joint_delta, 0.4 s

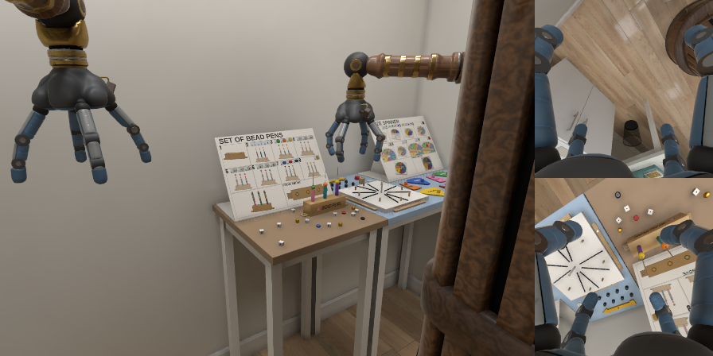R joints 60 41 -100 103 41 -94 21, 569 -191 1006, 0 0 -100, 90 43 0, 142, tips 0 -85 179, 77 0 179, 0 77 179, -77 0 179. L joints 107 61 -106 114 57 -88 117, 419 572 1090, 0 0 -100, 26 -97 0, 195, tips 0 110 179, 110 0 179, 0 -110 179, -110 0 179. Torso joints 658. Base. Camera -261 470 1225, 89 -37 -28, -39 -92 -2

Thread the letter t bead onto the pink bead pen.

R510456531500462470462470t500514500i481500500m500482500r518500500 B500500500
